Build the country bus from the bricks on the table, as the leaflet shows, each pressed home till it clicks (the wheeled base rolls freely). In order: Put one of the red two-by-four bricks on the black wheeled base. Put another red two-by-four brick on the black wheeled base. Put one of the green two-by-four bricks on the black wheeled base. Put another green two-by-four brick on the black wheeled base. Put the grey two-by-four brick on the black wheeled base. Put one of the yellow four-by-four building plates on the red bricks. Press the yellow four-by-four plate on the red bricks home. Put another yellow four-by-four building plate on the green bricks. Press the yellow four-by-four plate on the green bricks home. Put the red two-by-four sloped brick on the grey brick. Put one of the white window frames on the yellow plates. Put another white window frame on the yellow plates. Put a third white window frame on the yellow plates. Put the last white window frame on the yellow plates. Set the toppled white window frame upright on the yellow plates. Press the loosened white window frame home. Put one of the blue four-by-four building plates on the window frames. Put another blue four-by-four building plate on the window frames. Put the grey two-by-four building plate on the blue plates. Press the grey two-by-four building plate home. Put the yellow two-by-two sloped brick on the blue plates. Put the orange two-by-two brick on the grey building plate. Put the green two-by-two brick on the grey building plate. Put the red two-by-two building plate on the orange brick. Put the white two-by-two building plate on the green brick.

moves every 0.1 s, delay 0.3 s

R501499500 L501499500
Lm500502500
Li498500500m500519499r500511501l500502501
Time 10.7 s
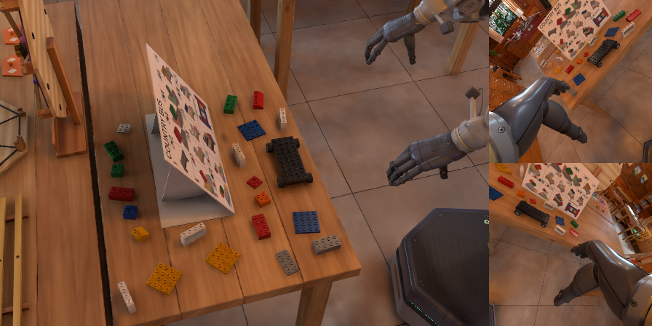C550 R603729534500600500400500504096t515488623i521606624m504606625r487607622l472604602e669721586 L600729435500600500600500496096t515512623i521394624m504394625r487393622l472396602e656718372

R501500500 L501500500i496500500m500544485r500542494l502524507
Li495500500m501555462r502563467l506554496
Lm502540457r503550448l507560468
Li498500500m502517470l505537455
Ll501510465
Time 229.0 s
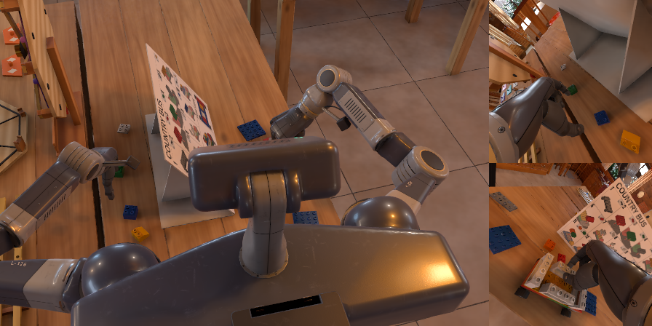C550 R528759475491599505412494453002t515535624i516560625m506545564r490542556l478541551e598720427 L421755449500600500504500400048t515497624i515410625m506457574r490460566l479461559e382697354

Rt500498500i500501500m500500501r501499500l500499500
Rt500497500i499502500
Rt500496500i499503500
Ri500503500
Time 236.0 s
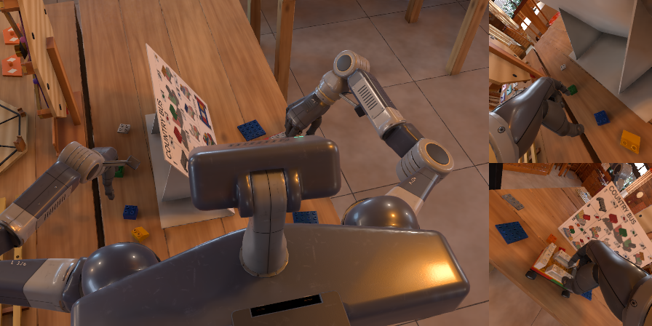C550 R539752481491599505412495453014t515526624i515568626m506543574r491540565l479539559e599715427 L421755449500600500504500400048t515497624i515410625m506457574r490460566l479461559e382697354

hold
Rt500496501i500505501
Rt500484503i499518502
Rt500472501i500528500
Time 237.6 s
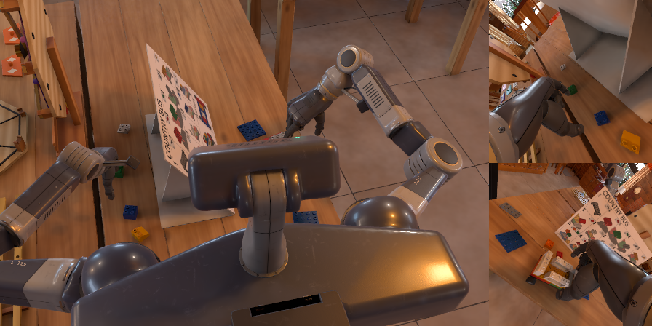C550 R539744476493600505409495458054t515499624i515592625m506543574r491540565l479539559e602712426 L421755449500600500504500400048t515497624i515410625m506457574r490460566l479461559e382697354

R504517450498508499500e522520465
R504524455498508499500e518522464
R504531459498508499500e514524463
R503538467498508499500e509525465
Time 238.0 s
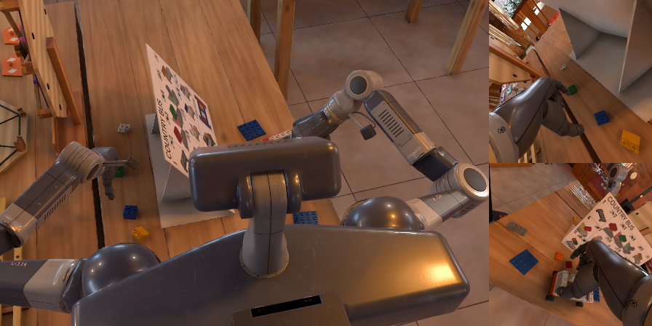C550 R541745456496600504404497471047t516504625i515589626m506543574r491540565l479539559e615717413 L421755449500600500504500400048t515497624i515410625m506457574r490460566l479461559e382697354

R502543475498508499500e504525468
R501543484498508499500e499523474
R501538492499507499500e497518480
R501529496499505499500
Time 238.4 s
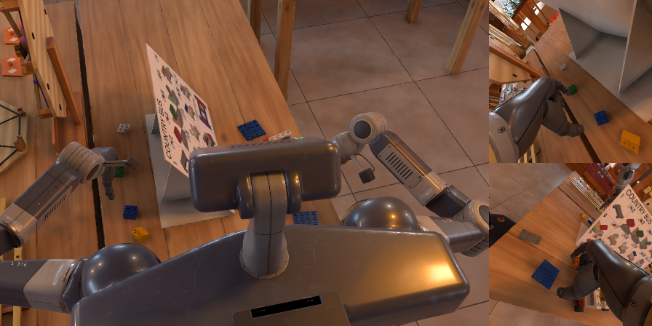C550 R542760440498600502401498483049t516503624i515590625m506543574r491540565l479539559e621727396 L421755449500600500504500400048t515497624i515410625m506457574r490460566l479461559e382697354

R500519498
R500509499500501500500
hold
hold
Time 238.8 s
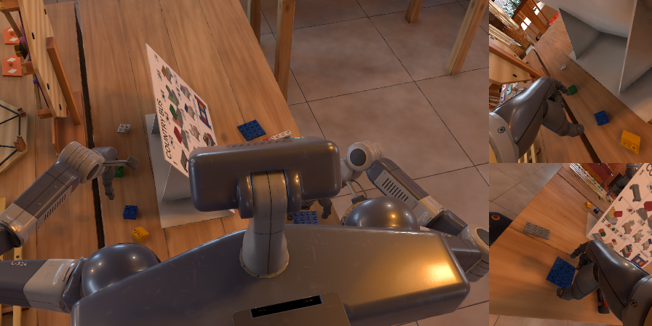C550 R542775436500600500400500492049t516503624i515590625m506543574r491540565l479539559e621735387 L421755449500600500504500400048t515497624i515410625m506457574r490460566l479461559e383697354

hold
hold
R500506499
R500513499501500499500
R500512499
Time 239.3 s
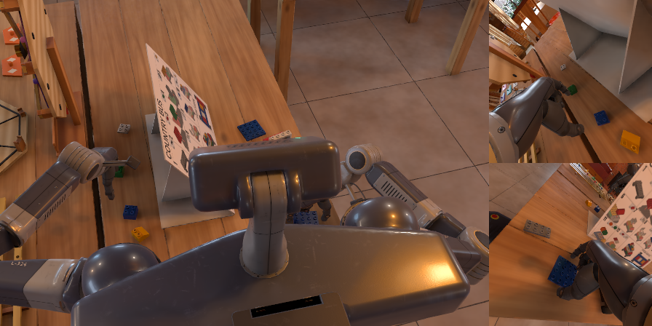C550 R542777436499600500400499493049t516503624i515590625m506543574r491540565l479539559e620736386 L421755449500600500504500400048t515497624i515410625m506457574r490460566l479461559e383697354

R500508499
R501508499
Rt500501500
Rt500502500
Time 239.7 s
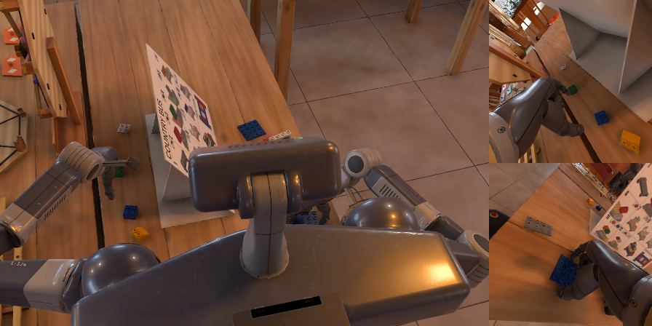C550 R542780436499600501400500493049t515502624i515590625m506543574r491540565l479539559e620738385 L421755449500600500504500400048t515497624i515410625m506457574r490460566l479461559e383697354

Rt500502501
Rt500503500i500498497
Rt501508494i501489483
Rt501513485i501488483
Rt501514484i501491488
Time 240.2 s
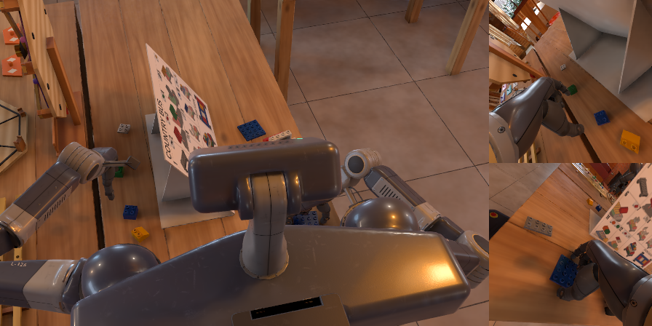C550 R542780436499600501400499493049t515502624i515589625m506543574r491540565l479539559e619738385 L421755449500600500504500400048t515497624i515410625m506457574r490460566l479461559e383697354

Rt501510488i501498496
Rt499499503i500499500
Rt499501506i501494500m500500498r499501498l500500498
Rt499502506i501493500m500500497r500500497
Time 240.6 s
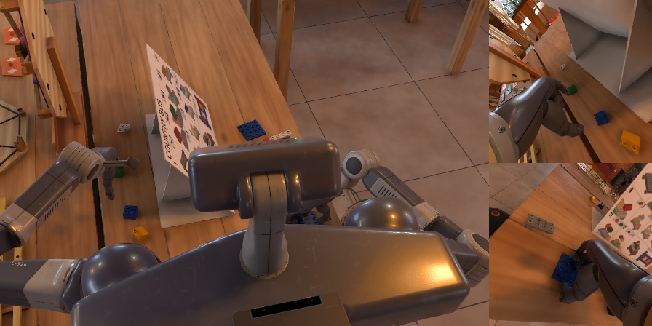C550 R542782436501600500400501493033t516513612i516578608m506543574r491540565l479539559e619738385 L421755449500600500504500400048t515497624i515410625m506457574r490460566l479461559e383697354

Rt500503500i501494498m500500497r500500497l501500497
Rt500503498i501495497m500500497r500500497
Rm500500497l500501498
Rt500504499r500501499
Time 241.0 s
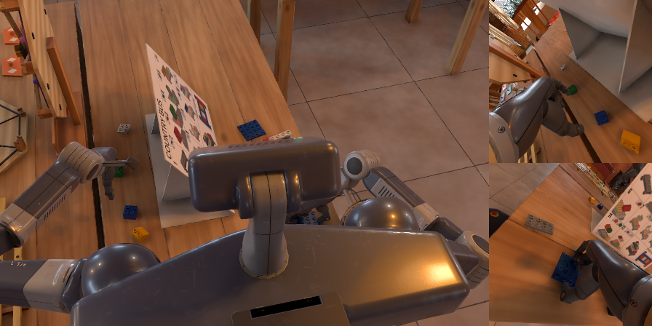C550 R542781436500600501400500493033t515513614i516578609m506544572r490540564l479539558e619738385 L421755449500600500504500400048t515497624i515410625m506457574r490460566l479461559e382697354

Rt500506498m500500498r500501499l500501499
hold
Rt500508498i500494499m500501498r500501498l500501498
hold
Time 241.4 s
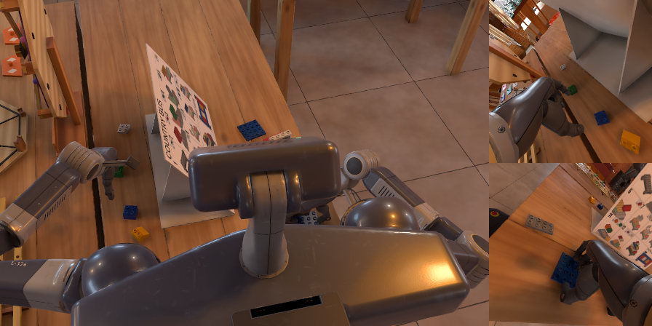C550 R542782436501600501400501493033t515512612i516577607m506544569r490541561l479540555e619738385 L421755449500600500504500400048t515497624i515410625m506457574r490460566l479461559e383697354

Rt501509498i501492498m500501498r500501498l500501498
hold
Rt501510498i501491497m500500497r499501498l500500498
hold
hold
